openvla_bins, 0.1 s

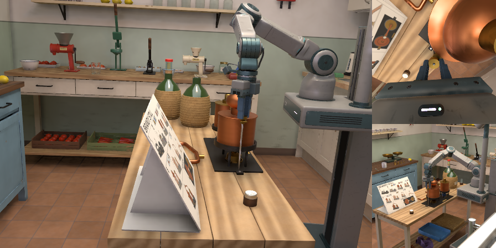R 197 -32 1213, -5 97 25, 66 -16 74, 25. Base. Camera 1231, 5 -97 -25

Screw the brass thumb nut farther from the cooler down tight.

128 128 128 128 128 128 84 128 128 128
